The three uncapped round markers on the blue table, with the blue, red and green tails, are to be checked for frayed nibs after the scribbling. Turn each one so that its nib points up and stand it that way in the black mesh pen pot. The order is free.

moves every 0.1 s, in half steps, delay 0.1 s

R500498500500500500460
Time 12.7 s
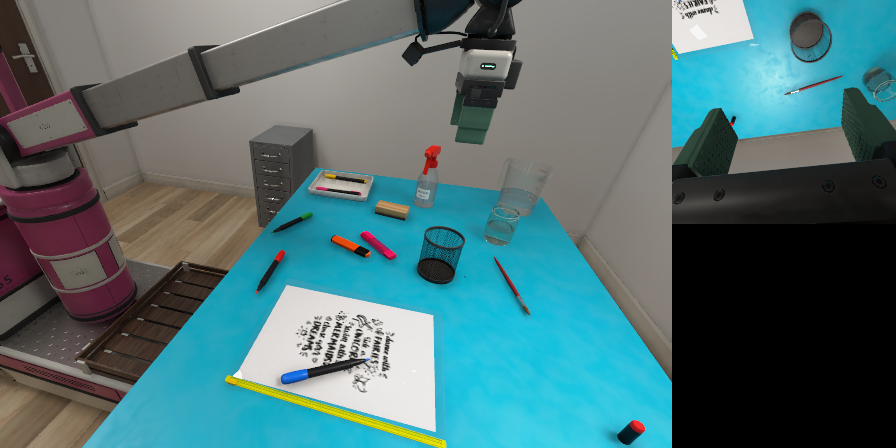C532 R551533373500600500525500597094e528492381

R487502506500494500500
R466510516500484500500
R441522528500476500500
R420532539500474500500
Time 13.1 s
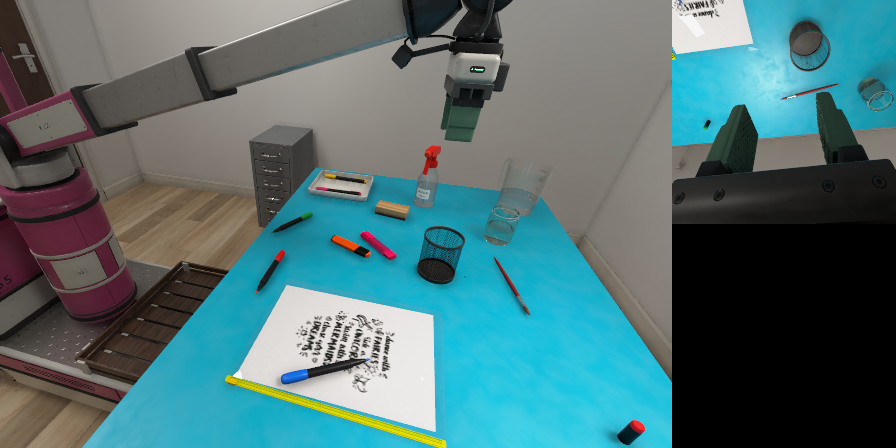C532 R546535375500600500517500599054e525493383

R407540544500474500500
R406546546500474500500
R408550543500474500500
R411552542500474500500
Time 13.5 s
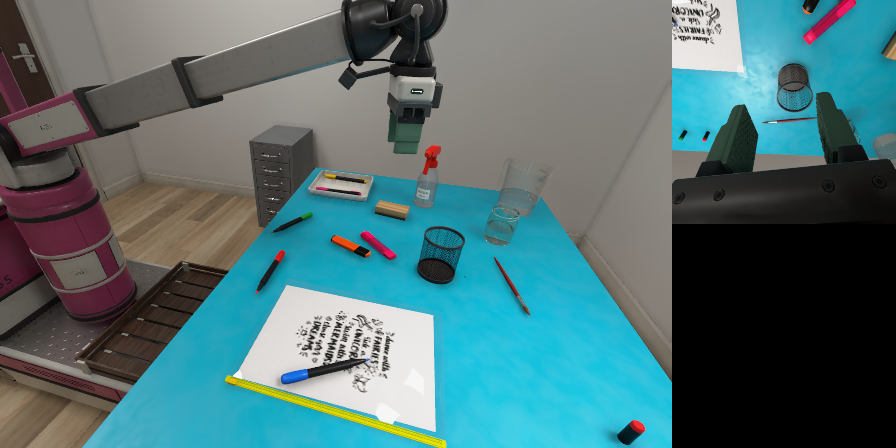C532 R527545385500600500497500600054e506502392

R411554542500476500500
R412556540500476500500
R413558539502474501500
R414560540502474501500
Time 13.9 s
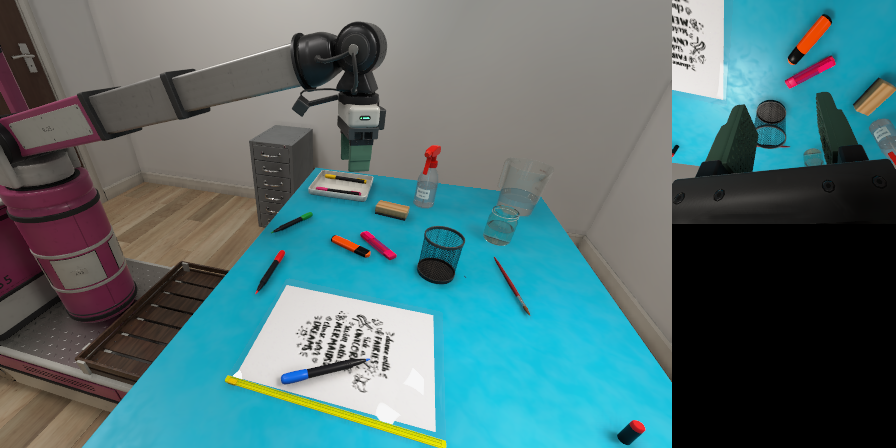C532 R507557394501600500479500598054e487513401

R416562541500474500500
R417564539500476500500
R418566537499476502500
R420568539500474500500
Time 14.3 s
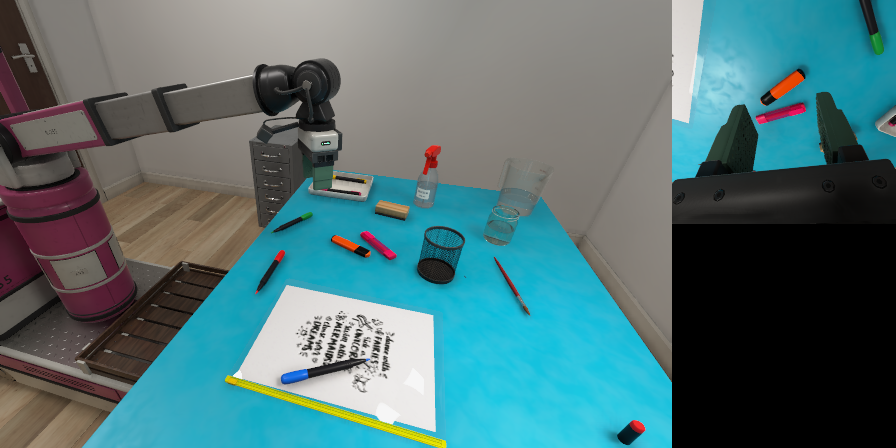C532 R489571403500600500461500592054e468526409

R421572537500474500500
R424572536500474500500
R432570532500474500500
R443562525500476500500
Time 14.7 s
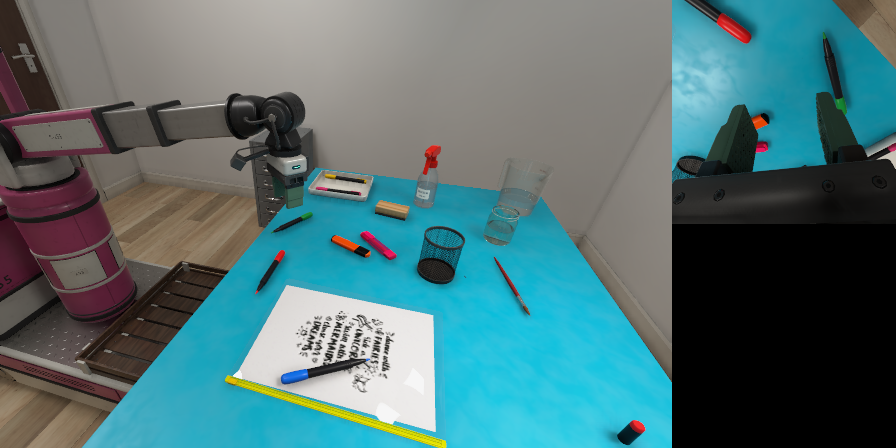C532 R472587411500600500443500582054e451541418

R459548519500476500500
R472534513502476501500
R484520506502484501500
R493508503
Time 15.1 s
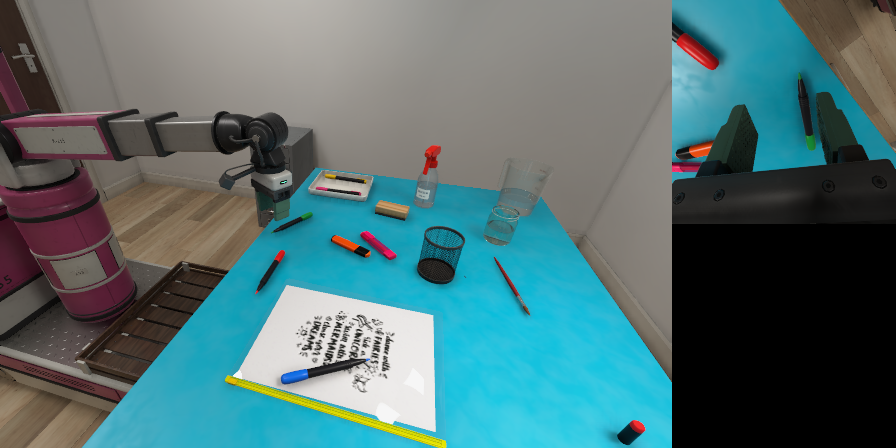C532 R464597415500600500430500571054e441551422

R499500502500498500500
hold
R501498498499500502490
R503504509
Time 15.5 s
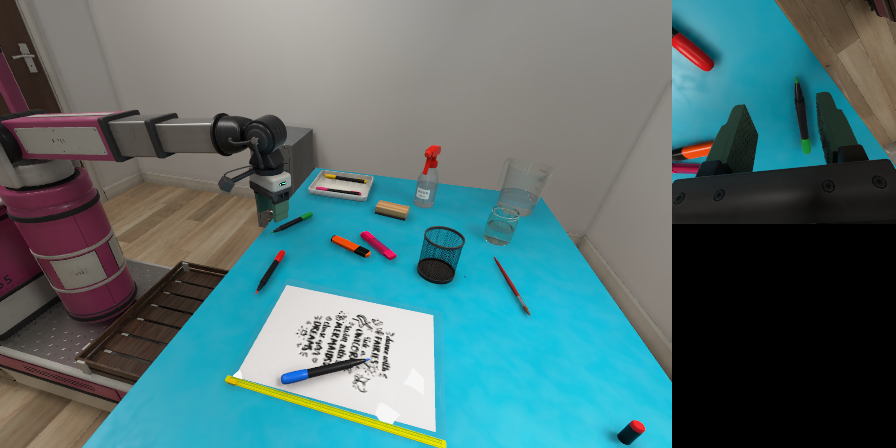C532 R464598415500600500428500570054e440552422

R504514527
R505524529
R505534522
R503542514
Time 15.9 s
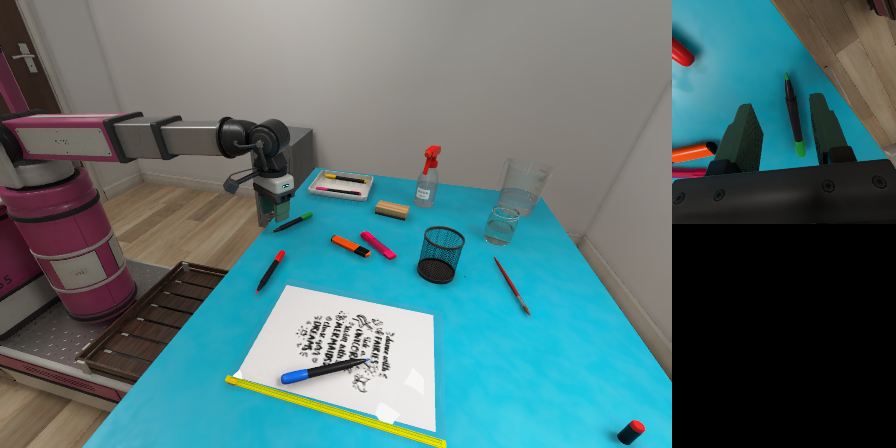C532 R465602420499600500428500570044e441555426

R502546508
R501540503
R500532500
R500522500
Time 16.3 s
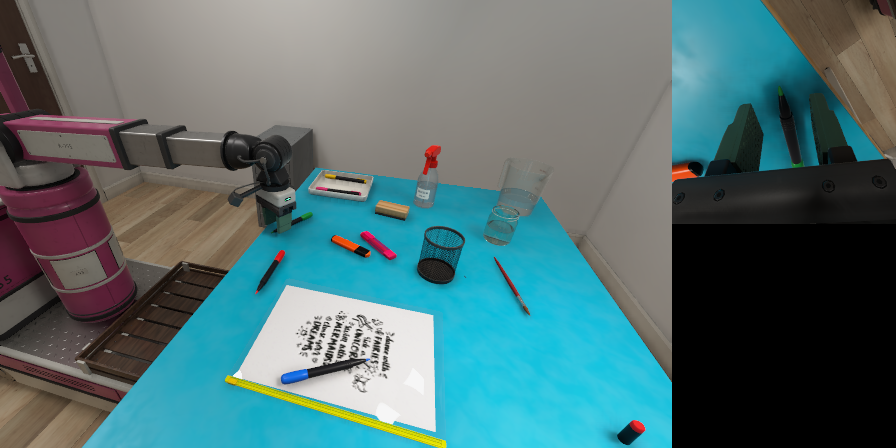C532 R465612421499600500429500570044e441564428

R500510500
hold
R501500498498500499460
R501500498498500499460
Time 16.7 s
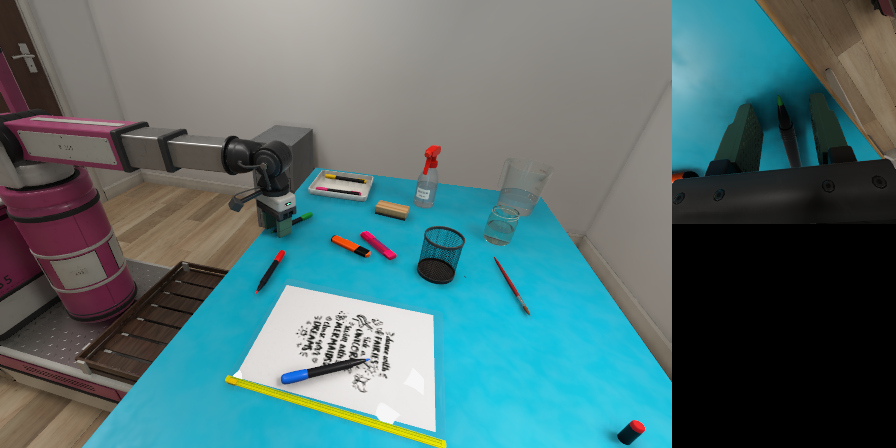C532 R465613421500600500428500570044e441566428

R500500500500500500460
hold
R500498500500500500486
hold
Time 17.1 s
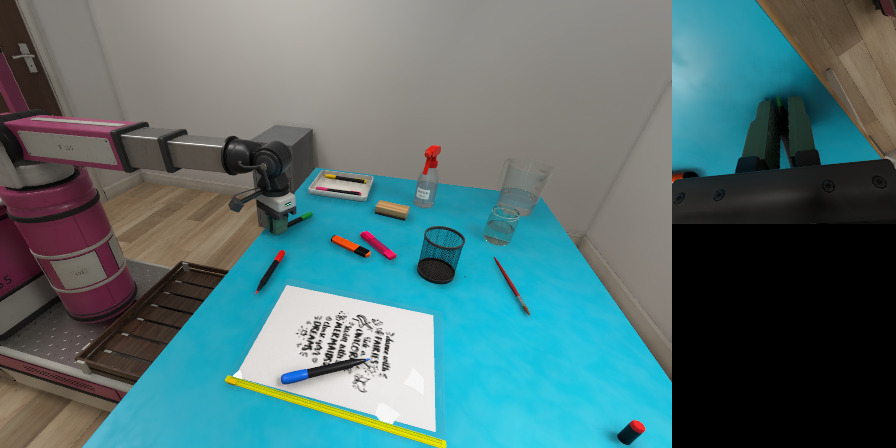C532 R465614421500600499428500570012e441566428

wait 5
R501496498
hold
R500498500
hold
hold
R501486498497498501500
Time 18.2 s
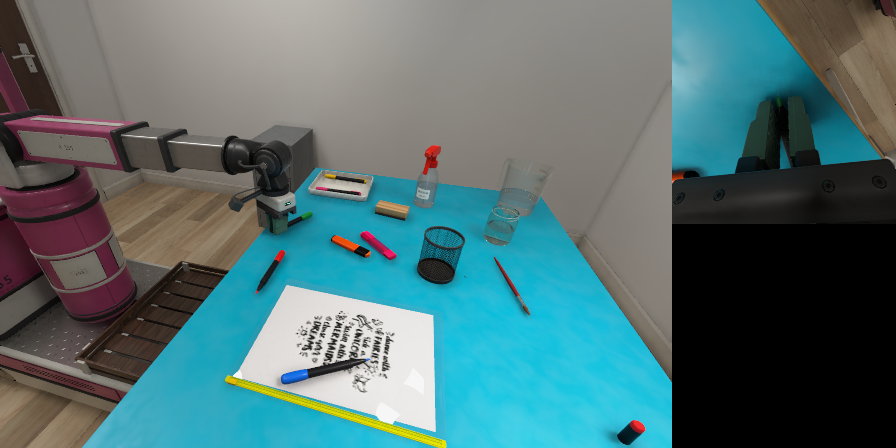C532 R465613421500600499428500570012e441566428

R504464498492496502500
R509442494486490503500
R515426491478486505500
R525420488472482506500
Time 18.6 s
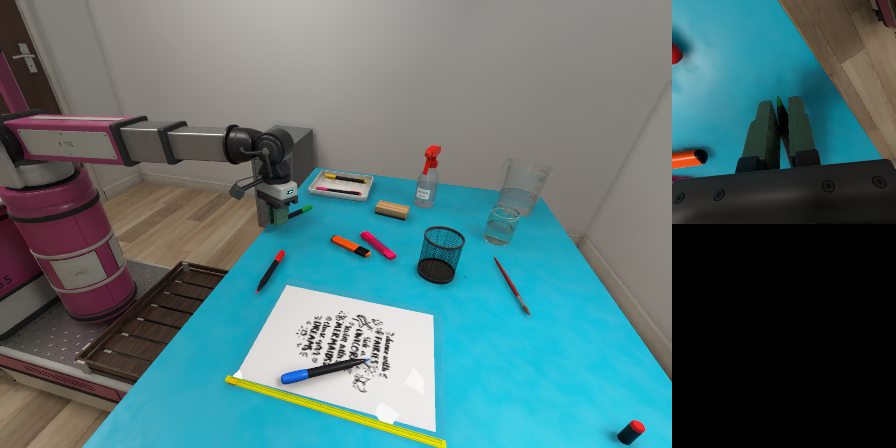C532 R467602420498599489424506565012e444556431

R534420484470480506500
R544424481470480506500
R551428481470480506500
R556432477468480505500
